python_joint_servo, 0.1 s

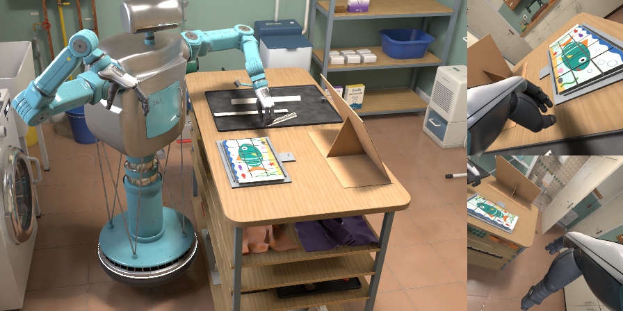R joints -2 92 65 113 110 -100 9, 360 -400 363, 0 0 -100, 92 38 0, 96, tips 15 -12 123, 21 106 124, 4 106 125. L joints 80 80 -82 131 58 -52 36, 446 277 60, 0 0 -100, -91 41 0, 14, tips 15 -32 124, 24 -62 125, 6 -61 125. Torso joints 240. Base. Camera 1395 -1398 1050, -47 72 -52, 83 56 2
right.servo_j([-0.038, 1.600, 1.135, 1.966, 1.922, -1.739, 0.163])
right.gripper.move(0.096)
right.move_thumb(0.015, -0.012, 0.123)
right.move_index(0.021, 0.106, 0.124)
right.move_middle(0.004, 0.106, 0.125)
left.servo_j([1.398, 1.394, -1.428, 2.290, 1.019, -0.900, 0.629])
left.gripper.move(0.014)
left.move_thumb(0.015, -0.032, 0.124)
left.move_index(0.024, -0.062, 0.125)
left.move_middle(0.006, -0.061, 0.125)
torso.move(0.240)
base.move(0.000, 0.000, 0.000)

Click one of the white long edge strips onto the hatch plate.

left.servo_j([1.398, 1.448, -1.426, 2.305, 1.074, -0.866, 0.547])
left.gripper.move(0.037)
left.move_thumb(0.015, -0.019, 0.124)
left.move_index(0.024, -0.075, 0.125)
left.move_middle(0.006, -0.074, 0.125)
